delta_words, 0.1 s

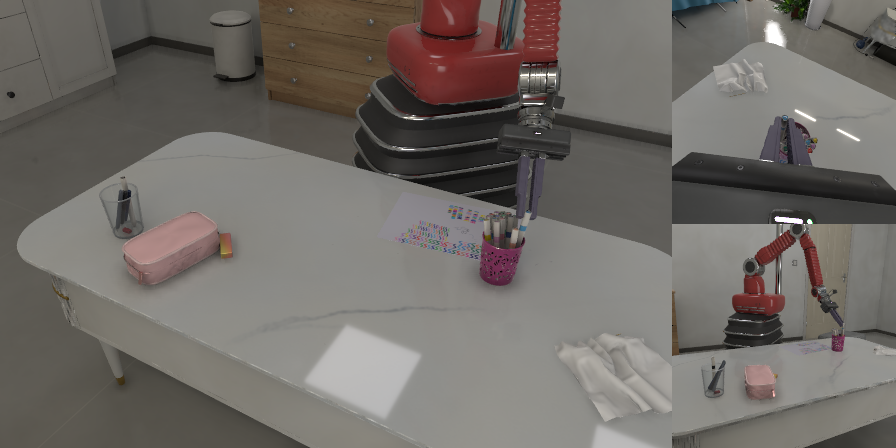R 362 604 900, -16 70 -69, -99 -6 16, 11. Camera 765, 0 57 82, 100 1 0

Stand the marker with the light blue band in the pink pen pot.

R left 1 down 19 tipaway 1 close 10
